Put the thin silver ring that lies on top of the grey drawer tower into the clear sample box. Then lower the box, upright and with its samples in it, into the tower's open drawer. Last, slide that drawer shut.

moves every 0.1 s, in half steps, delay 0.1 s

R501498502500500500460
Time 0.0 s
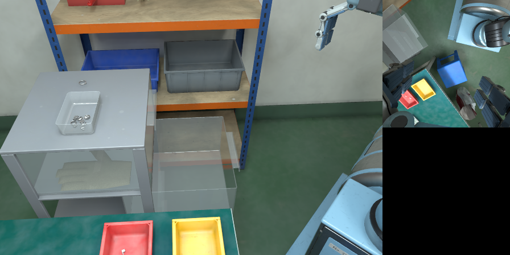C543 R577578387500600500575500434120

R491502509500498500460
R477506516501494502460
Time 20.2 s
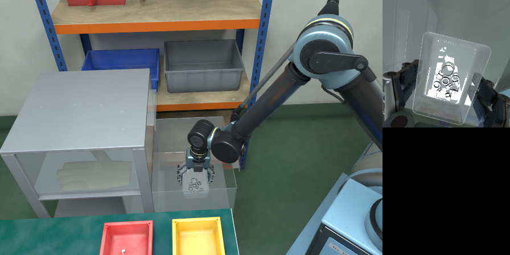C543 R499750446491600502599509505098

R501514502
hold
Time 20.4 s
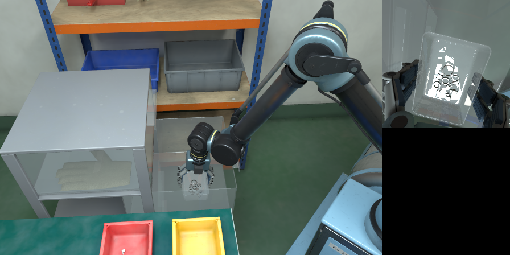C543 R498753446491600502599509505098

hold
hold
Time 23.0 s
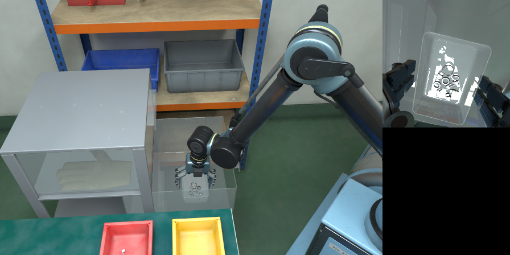C543 R498756446491600502599509505116

hold
R501494502
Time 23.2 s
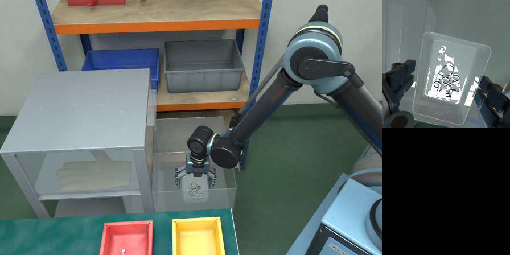C543 R498756446491600502599509505116

R503478501
R504460500
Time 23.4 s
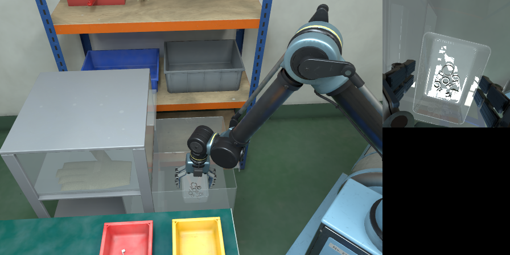C543 R498755446491600502599509505116

R507440501
R509430500
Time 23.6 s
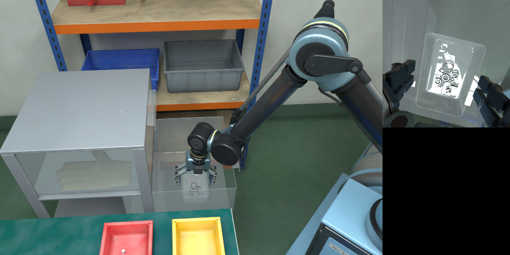C543 R499750446491600502599509505116

R509434500
R506450499
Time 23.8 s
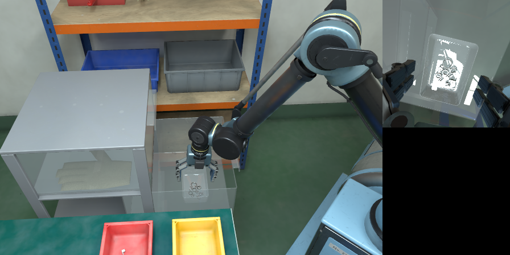C543 R500743446491600502599509505116

R503474501
hold
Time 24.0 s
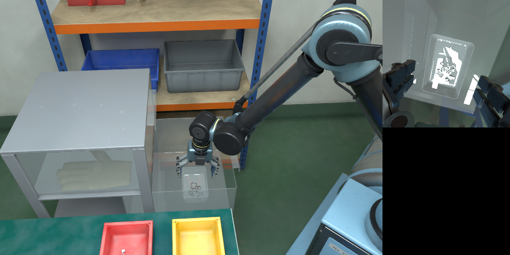C543 R500738445491600502599509505116

hold
R500498500
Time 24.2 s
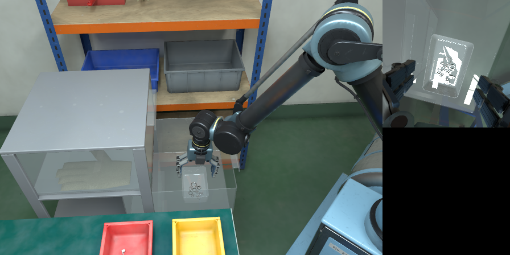C543 R500738445491600502599509505116

R500494500500500500460
R501476502500500500460
R501452502500500500460
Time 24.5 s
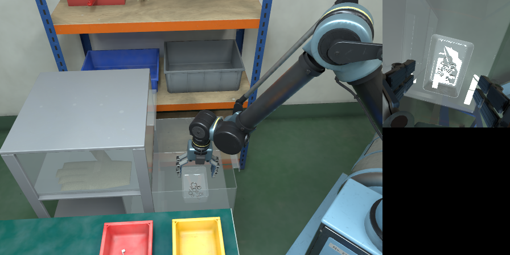C543 R500738445491600502599509505114

R503424501500500500460
R500406500500500500460
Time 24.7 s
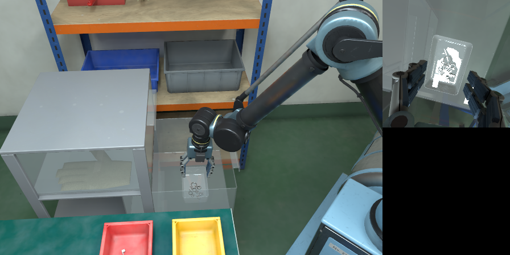C543 R500733446491600502599509505074

R501396502500500500460
R504396503498500501461
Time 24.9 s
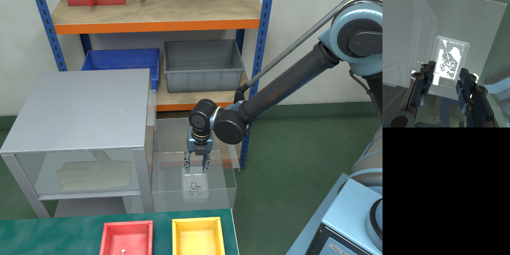C543 R500724445491600502599509505039

R518400505
R536408509499500503500
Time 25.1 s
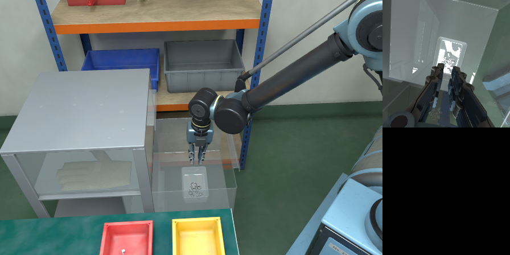C543 R500713445491600502599509505009

R561430514500498509500
R582454522499498516500
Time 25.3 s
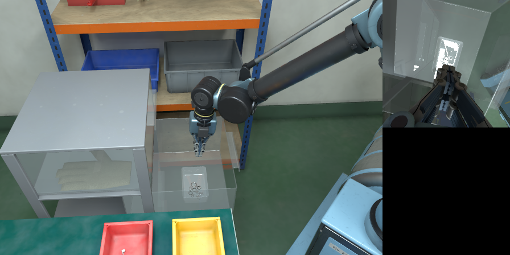C543 R503703446491600501599509505000

R597478523498500519500
R601492523496500520500
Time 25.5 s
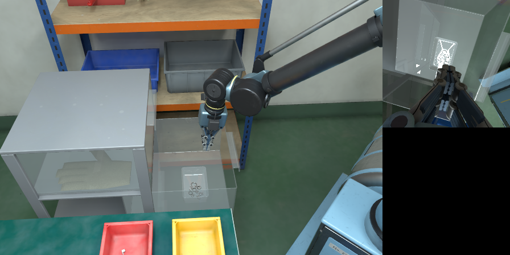C543 R511698448485599501599514506000

R603498523496500520500
R603500523498498519500
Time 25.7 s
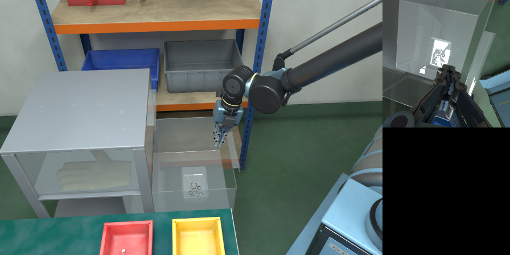C543 R522697450478598500597522506000

R600510522498498514500
R590526520497500513500
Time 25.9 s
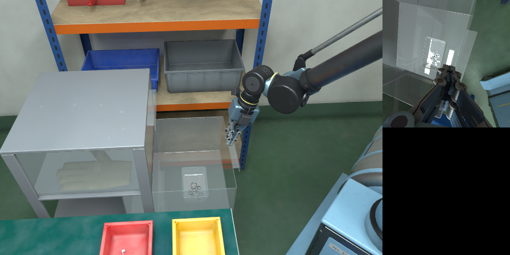C543 R532697452471596499596529506000

R563556515
R531578509
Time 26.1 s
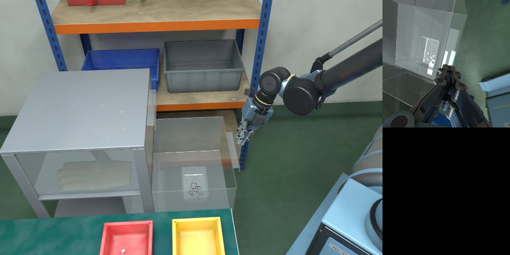C543 R542699454466594498594534506000

R495572503
R473550500
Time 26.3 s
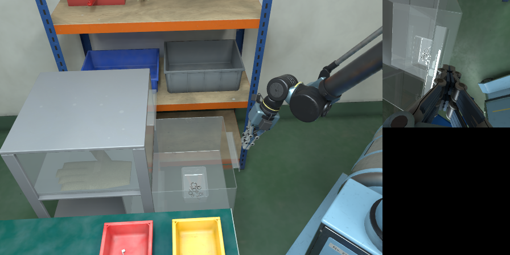C543 R546707455465594498593535506000

R466524499
R468506498
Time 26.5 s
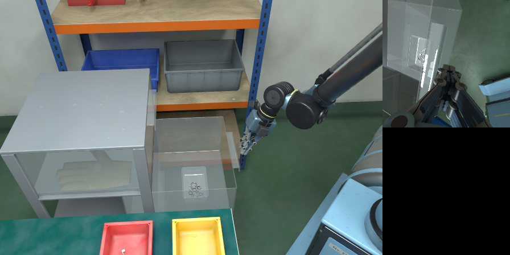C543 R543713455465594498594535506000

R469498500
R462498499
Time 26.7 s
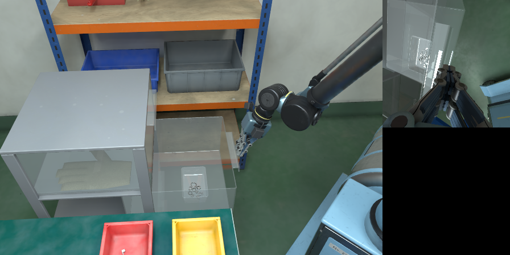C543 R540714455466594498594534506000

R447498497
R434498497
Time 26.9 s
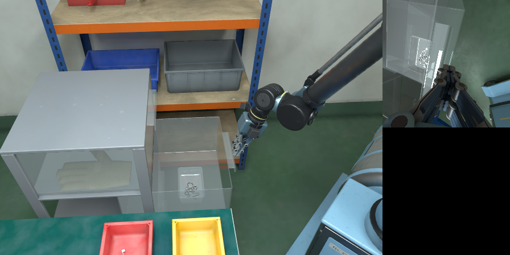C543 R536714455466594498594534506000

R420498495
R415498495
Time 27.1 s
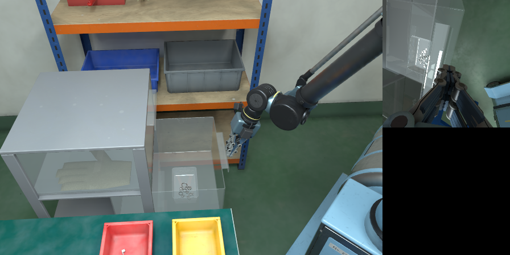C543 R529714454466594498594534506000

R411498495
R411498495
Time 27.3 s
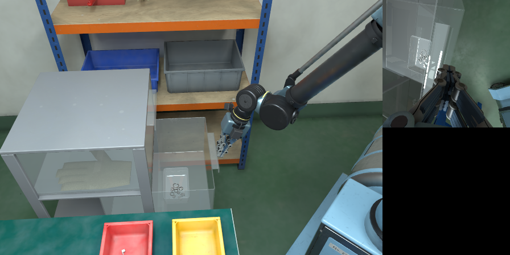C543 R521714454467594498594534506000

R409498496
R411500495
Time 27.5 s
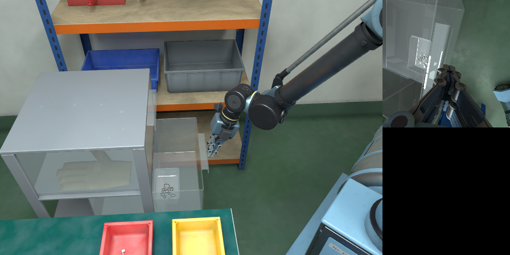C543 R511714453467594498594533506000

R411500495
R412498494
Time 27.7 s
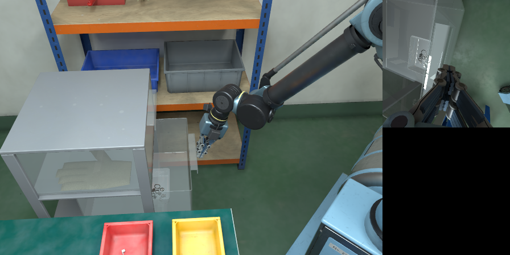C543 R502714452467594498594533506000

R417498494
R425500497
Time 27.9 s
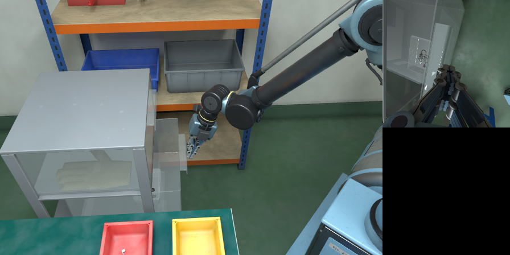C543 R492714452467594498594533506000

R436500498
R450500498
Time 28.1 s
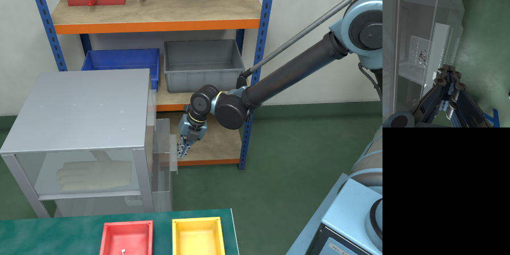C543 R484714451467594498594533506000

R463498498
R475498499
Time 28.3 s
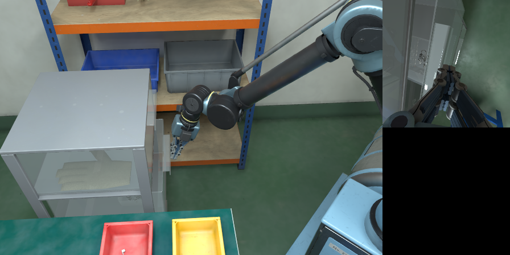C543 R479714451467594498594533506000

R488498499
hold
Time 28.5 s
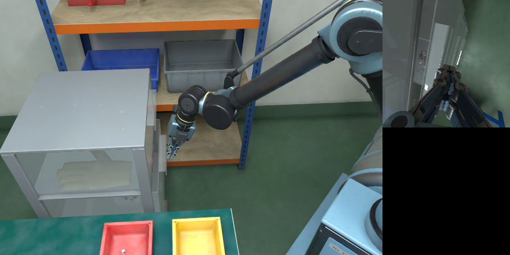C543 R476714451467594498594534506000

hold
hold
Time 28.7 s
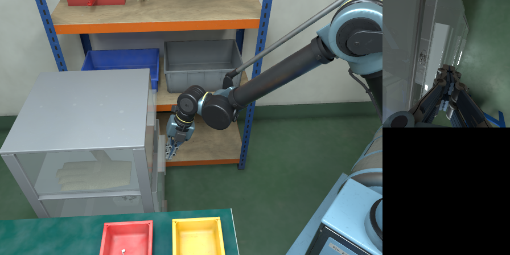C543 R476714451466594498594534506000

R498498501
R494498501
R491498500
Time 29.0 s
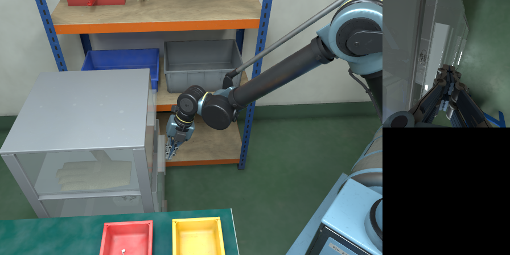C543 R475714451466594498594534506000

R489498501
R489498501
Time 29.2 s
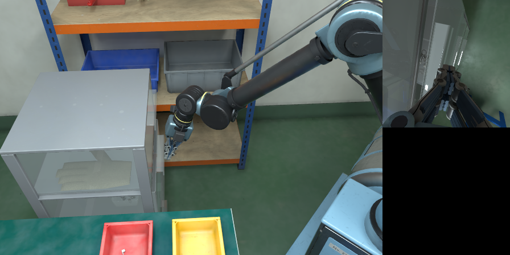C543 R474714450466594498594534506000

R489498501
R489498501
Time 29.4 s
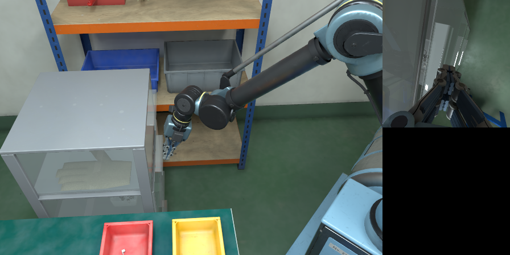C543 R473714450466594498594534506000

R489498501
R489498501
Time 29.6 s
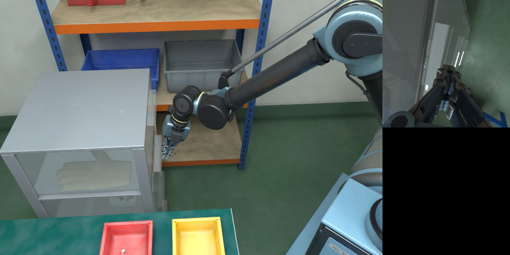C543 R472714450466594498594534506000

R491498500
R501498502
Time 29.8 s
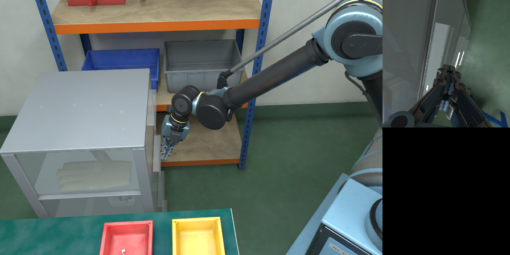C543 R471714450467594498594533506000

hold
hold
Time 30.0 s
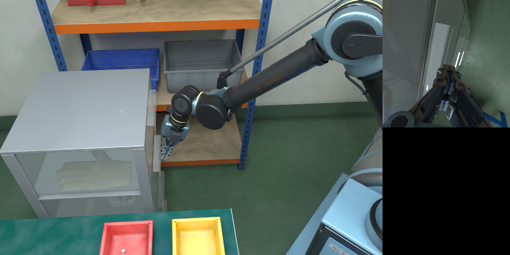C543 R471714450467594498594534506000

hold
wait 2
R514496502
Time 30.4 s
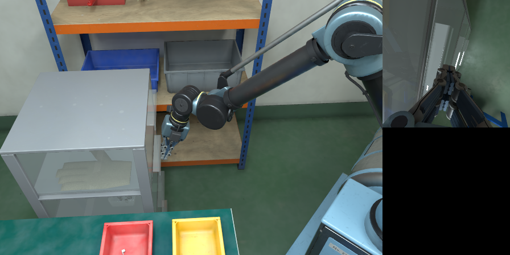C543 R471714450466594498594534506000

R529492504
R547488505
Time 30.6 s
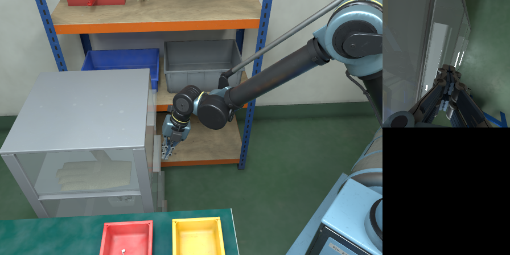C543 R473714450466594498594534506000

R561484505
R570480506
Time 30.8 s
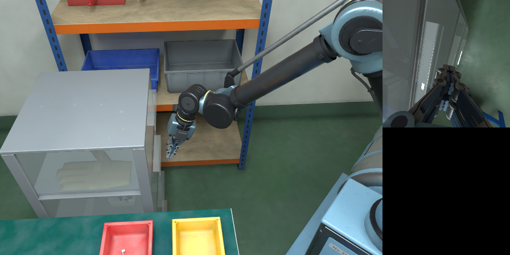C543 R478713451466594498594534506000

R570480506
R563484506
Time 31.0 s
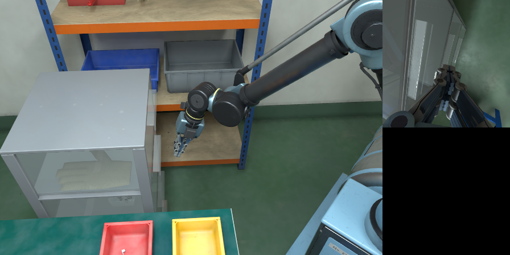C543 R485711451466594498594534506000

R552486505
R538490504
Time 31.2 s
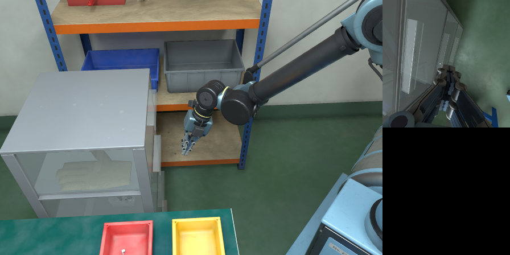C543 R492709452466594498594535506000

R526494503
R517496503
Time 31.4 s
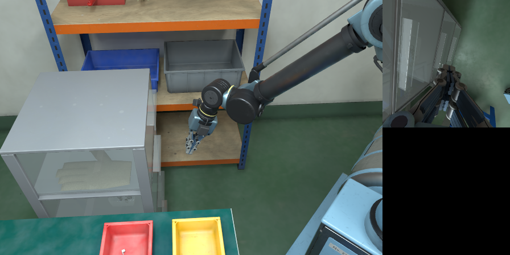C543 R495708452466594498594534506000

hold
hold
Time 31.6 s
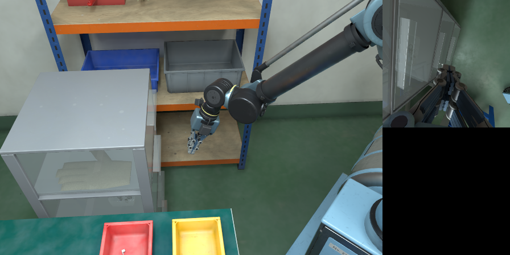C543 R496708452466594498594534506000

hold
R500498500500500500540
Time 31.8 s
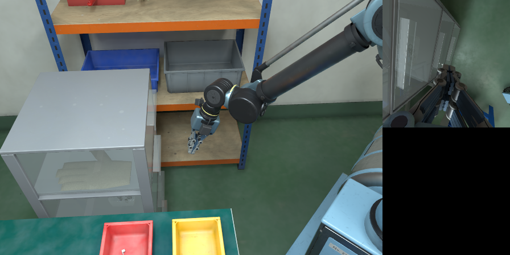C543 R496708452466594498594534506000

R500498500500500500540
R501500502500500500540
